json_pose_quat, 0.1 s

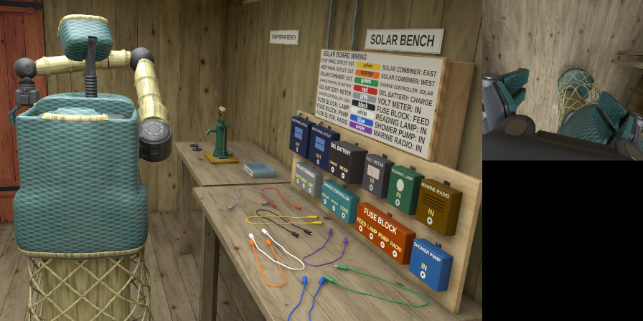R 328 296 338, 0 0 -100, 0 -100 0, 112. Base. Camera -1637 -281 726, 95 -15 -26, -15 -99 5
{"arm": {"position": [0.328, 0.296, 0.338], "rotation": [0.000, -1.000, 0.000, 0.001], "gripper": 0.112}, "base": [0.000, 0.000, 0.000]}

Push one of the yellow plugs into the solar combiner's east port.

{"arm": {"position": [0.326, 0.296, 0.339], "rotation": [0.000, -1.000, 0.000, 0.000]}, "base": [0.016, 0.000, 0.000]}
